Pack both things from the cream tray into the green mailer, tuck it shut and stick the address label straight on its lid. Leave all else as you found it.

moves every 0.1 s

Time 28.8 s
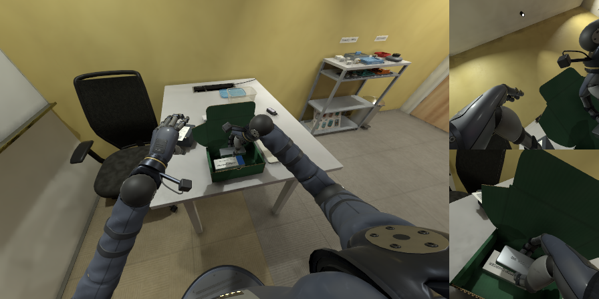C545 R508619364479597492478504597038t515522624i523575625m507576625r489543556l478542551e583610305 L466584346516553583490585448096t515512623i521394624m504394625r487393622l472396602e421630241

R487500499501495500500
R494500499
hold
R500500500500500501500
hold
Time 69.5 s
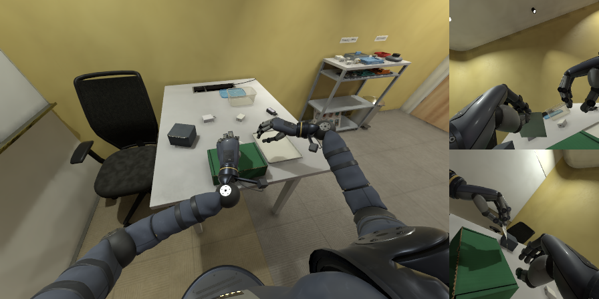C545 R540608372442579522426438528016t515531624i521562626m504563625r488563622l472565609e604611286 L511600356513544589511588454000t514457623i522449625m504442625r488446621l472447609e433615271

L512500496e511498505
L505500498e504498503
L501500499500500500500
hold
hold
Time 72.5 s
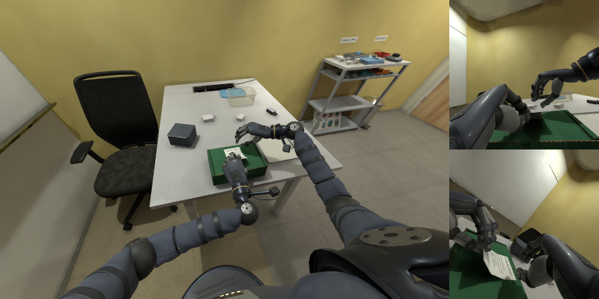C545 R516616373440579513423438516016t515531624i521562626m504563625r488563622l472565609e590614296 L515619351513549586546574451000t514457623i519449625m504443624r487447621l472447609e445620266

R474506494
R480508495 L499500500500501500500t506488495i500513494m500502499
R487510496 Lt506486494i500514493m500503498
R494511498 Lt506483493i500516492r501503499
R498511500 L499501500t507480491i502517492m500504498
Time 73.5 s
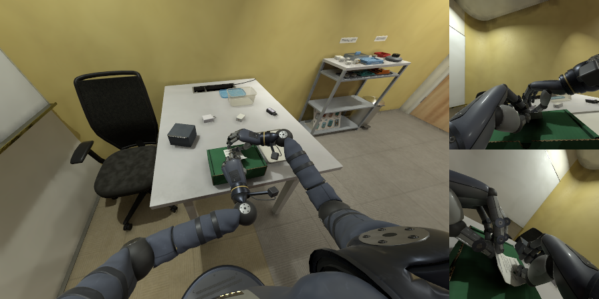C545 R508623372439578513423438516010t516537623i521562626m504563625r488563622l472565609e586618294 L515619351514549586545574450000t515458624i520448625m504443624r488448621l472447609e444620267

Rt499491502 Lt501502500i501498500m500498500r500498500l500497500
Rt499490502 L500500501t501503500i501495500m500496500r500496500l500496500
Rt499488502 Lt501504500i501494500m500495500r500495500l500495500
Rt499487503 Lt501509501i500492500r500492501l500494500
Rt499486503 Lt501510501m500499501l500494500
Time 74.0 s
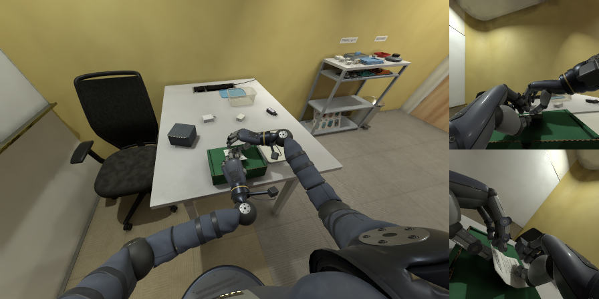C545 R508623372439578513423438516011t515536623i521562626m504563625r488563622l472565609e586618294 L514619351514549586545574450009t514464624i521441625m504438624r488441621l472441609e444620267

Rt499486503 Lt501510501i500496500r500495501l500493500
Rt499485503 Lt501508501
Rt499485503
Rt499484503 L501500498t503504500
Rt499483503 L502499496t503502500m500499500l501500500
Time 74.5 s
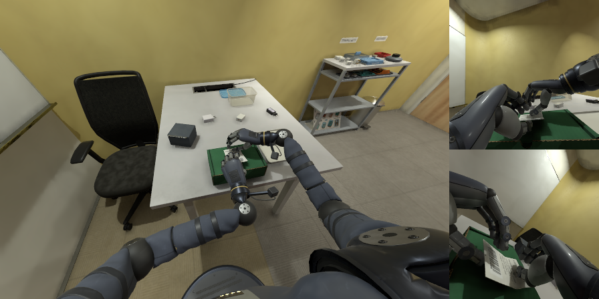C545 R508622372439578513423438516012t516535623i521562626m504563625r488563622l472565609e586618294 L514619350514549586545574450019t514472624i521438625m504438625r488437622l472435609e444621266

Rt498483503 L504498491t503501500
Rt497482503 L505497486t503499500e499502498
Rt495482503 L504497484e499502497
Rt494482503 L504498485t503498500e500503496
Rt493482502 L504498488t503498500
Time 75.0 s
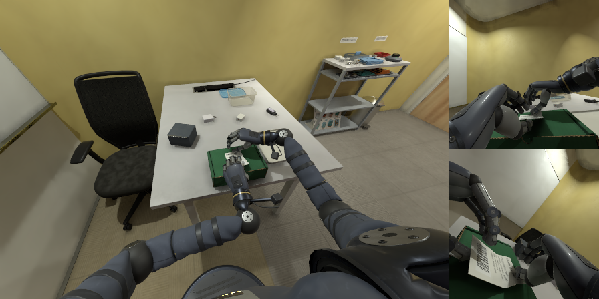C545 R508622372439578513423438516014t518533624i521562626m504563625r488563622l472565609e586618295 L516618344514549586545574450018t516471624i521438625m504437625r488437622l473435609e444622265

Rt493482502 L503498492t502498500
Rt493481502 L501500497t499498500
hold
Lt498499500
Rt493481501
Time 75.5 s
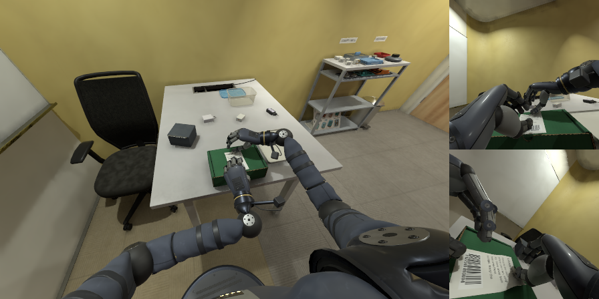C545 R508622372439578513424438516014t516533624i521562626m504563625r488563622l472565609e586618295 L517618343514549586545574450016t515469624i521438625m504437625r488437622l473435609e444622265

Rt493480501
hold
Rt492480502 L500501503
L500502504
hold
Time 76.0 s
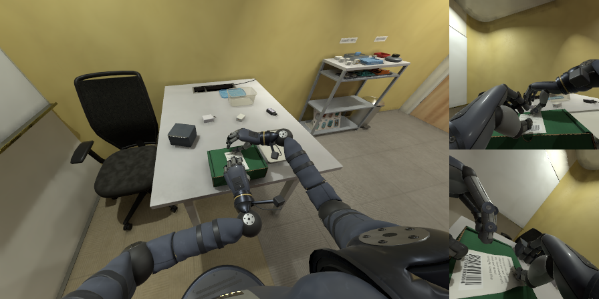C545 R508622372439578513424438516015t516532624i521562626m504563625r488563622l472565609e586618295 L517618343514549586545574450016t515469624i521438625m504437625r488437622l473435609e445622265

hold
hold
hold
L500501503499502501500
L499501505498504504500
L499502508496506508500
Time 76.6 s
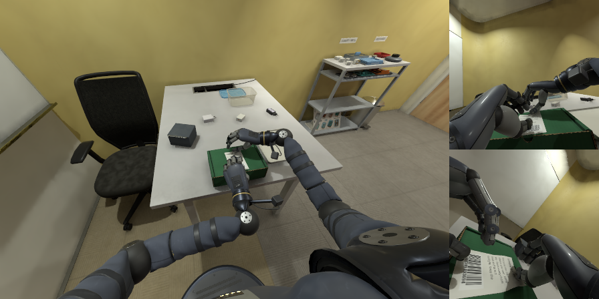C545 R508622372439578513424438516015t515532624i521562626m504563625r488563622l472565609e586618295 L517618344515551584540575447016t515469624i521438625m504437625r488437622l473435609e443622266

L499503510495508510500
L499503511494509511500
Rt492480501 L499504511494508511500
L499505509496506508500
L499507506497504505500e492493506
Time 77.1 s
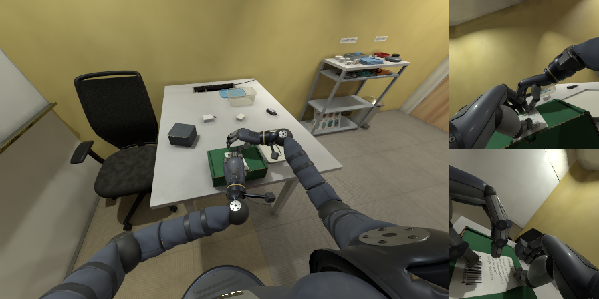C545 R508622371439578513424438516015t515532624i521562626m504563625r488563622l472565609e586618295 L516620349516562577518575436016t515469624i521438625m504437625r488437622l473435609e436617270

L499507503
L498507502499501501500
L497507501
R501507502t493481502 L498506501
R502502501 L499505501
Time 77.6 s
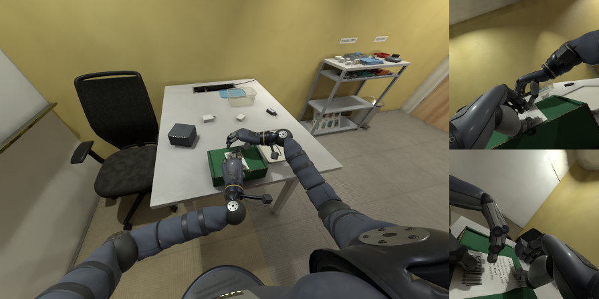C545 R508622371439578513423438516016t514531624i521562626m504563625r488563622l472565609e586618295 L515623349517563576516574435013t516466624i521438625m504437625r488437622l473435609e434617270

R503497499 Lt499503501
R504493495 Lt498504501
R505492491t498489501 L500503501t498506501
R504494491t501495501 Lt498507501
R503496493t504507500 Lt498508501
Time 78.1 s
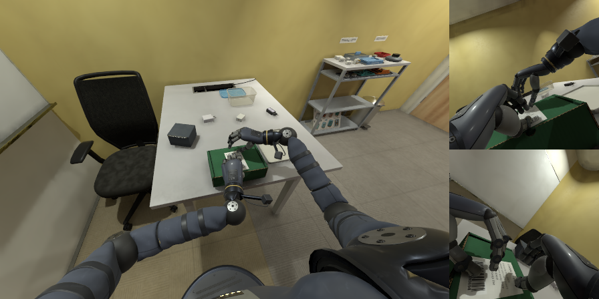C545 R510618367440579513423438516032t509515626i521562626m504563625r488563622l472565609e589618293 L515623348517563576516574435012t516465623i521438625m504437625r488437622l473435609e434617269

Rt506514499 Lt498509502
R501499499t505514499 Lt498509502
Rt503510499 Lt497510502
Lt497511502
R499501501
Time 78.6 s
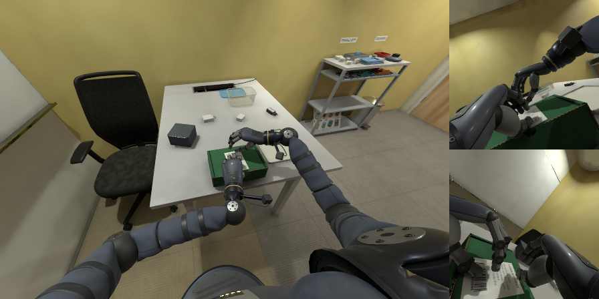C545 R510618367439579513423438516017t515531625i521562626m504563625r488563622l472565609e590618292 L515623348517563576516574435012t516465623i521438625m504437625r488437622l473435609e434617269

R498503500 Lt497512502
R497506500 Lt497512503
R496509500 Lt497513503
R496511500 Lt497513503
R497511500 Lt497514502
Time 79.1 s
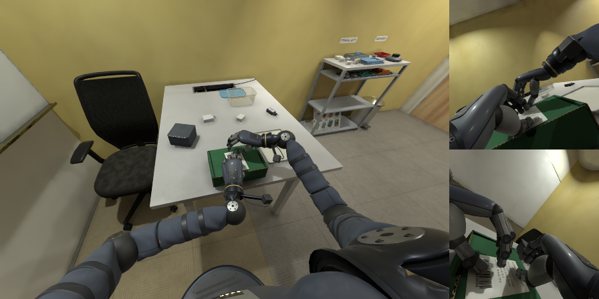C545 R509622367439579513423438516015t515532625i521562626m504563625r488563622l472565609e588619291 L515623348517563576516575435013t516466624i521438625m504437625r488437622l473435609e434617270

R498509500
R499507500 L499500500t496515502
Rt500496501 L498495499
Rt500494501 L493489497499501502500t497514501
Rt500493501 L486485495499502505500t498510501
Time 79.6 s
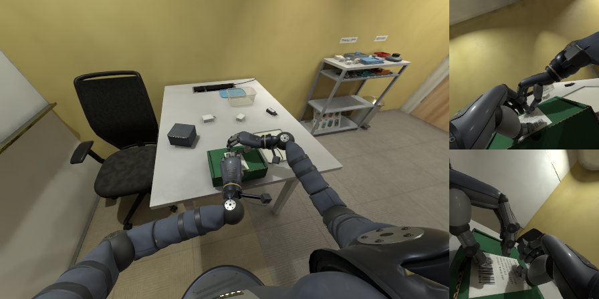C545 R508623367439578513423438516011t515536623i521562626m504563625r488563622l472565609e588620291 L513619347516564575513574434026t513479626i521438625m504437625r488437622l473435609e432616270

R498501500t500491502 L477484493498505509500t500501500e470487505
R499497499t499490502 L469486492498507512500t502496499i500495500m500495500r500495500l500495500e460482504
R500492497t500490502 L463487493498508512500t503502498i500486500m500487500r500488500l500489500e453478500
R502489494 L460486495497509510500t502512498i500480500m500481500r500482500l499481500e449474495
R504491487t500499501 L457485498497510506500t501515499i500480500r500485500l500483500e446470490
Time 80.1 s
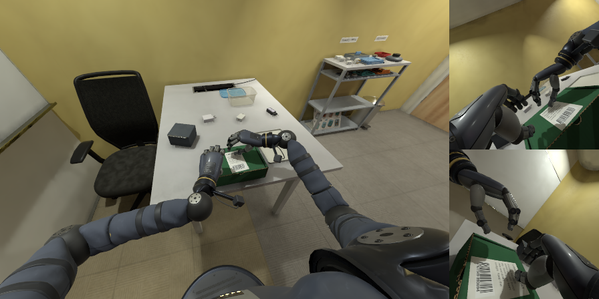C545 R509619364440579513423438516021t515526625i521562626m504563625r488563622l472565609e589619290 L494612343513570570489572431047t515485624i521423625m504423625r488423622l472420610e410606269

R505496482t500504500 L455484501498511503500m500488500r500488500e444467484
R505500482e513500486 L453483503498511502500r500492500e446464478
R504504485t500504499 L455483503498511501500l500498500e452463475
R502508492 L464487502498509500500l500498500
R501511497 L474490502498506500500l500498500
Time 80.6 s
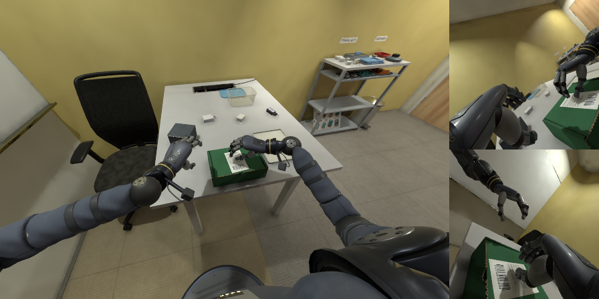C545 R511621357439579513423438516016t515531624i521562626m504563625r488563622l472565609e595620284 L472603344524573564474569432064t515493624i521414625m504414625r488413622l472412609e384588258

R501510500 L485495502499504500500
R500507500 L494498501
R500505500 L498500500
R499504500t499496501
Rt499494502 L500501501
Rt499493502
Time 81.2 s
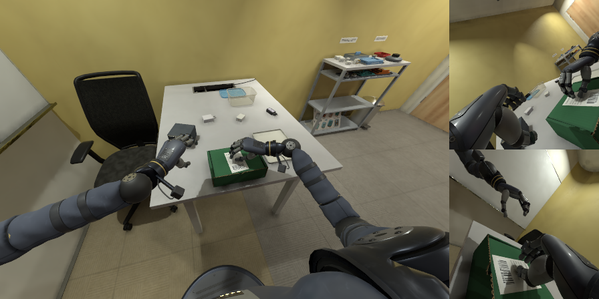C545 R511623357439578513423438516011t515536623i521562626m504563625r488563622l472565609e594620283 L469602344526573563473568432064t515493624i521414625m504414625r488413622l472411609e380584255

Rt499492502
Rt499491502
Rt499490502
Rt499489502
Rt499489502 L500500500
Rt499488502
Rt499487503 L499500500
hold
Rt499486503 L500500500
hold
R500503500t499485502
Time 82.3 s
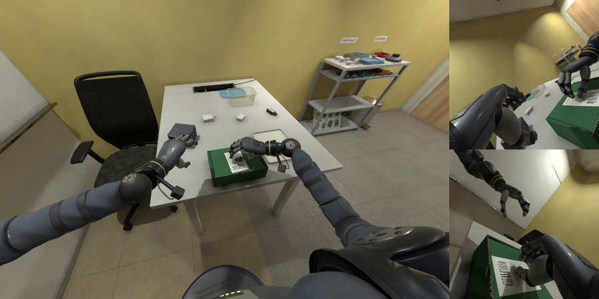C545 R511622357439578513423438516013t515534624i521562626m504563625r488563622l472565609e594620283 L469602344526573563473568432064t515493624i521414625m504414625r488413622l472411609e380584255

R500499500
R504493501t499476501i500508500m500508500r500508500l500508500
R510486503t500467499i500517500m500516500r500516500l499516500
R520482506t500462496i500522500m500522500r500522500l498522500
R530481509t501475496i500517500l501516500
